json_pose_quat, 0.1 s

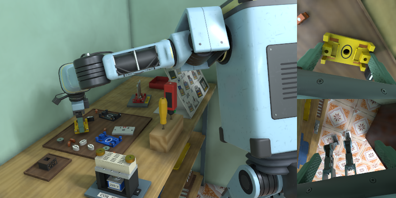R 330 -157 301, 0 0 -100, 0 -100 0, 110. L 323 674 32, 0 1 -100, 100 10 0, 89. Base. Camera -723 545 572, 91 -15 -39, -18 -98 -4
{"right": {"position": [0.330, -0.157, 0.301], "rotation": [0.000, -1.000, 0.000, -0.002], "gripper": 0.110}, "left": {"position": [0.323, 0.674, 0.032], "rotation": [0.000, -0.672, -0.741, -0.003], "gripper": 0.089}, "base": [0.000, 0.000, 0.000]}

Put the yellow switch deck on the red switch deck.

{"left": {"position": [0.327, 0.669, 0.060], "rotation": [0.001, -0.675, -0.738, -0.003], "gripper": 0.085}}
